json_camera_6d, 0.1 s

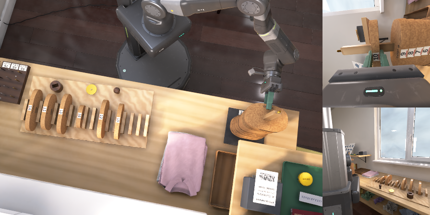R 445 0 1209, -20 96 -21, -1 21 98, 20. Base. Camera 1478, 1 -21 -98
{"arm": {"position": [0.445, 0.000, 1.209], "rotation": [-0.979, -0.201, 0.038, -0.005, 0.210, 0.978], "gripper": 0.020}, "base": [0.000, 0.000, 0.000]}

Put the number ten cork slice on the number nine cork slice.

{"arm": {"position": [0.445, 0.005, 1.233], "rotation": [-0.980, -0.193, 0.036, -0.006, 0.210, 0.978], "gripper": 0.000}, "base": [0.000, 0.000, 0.000]}
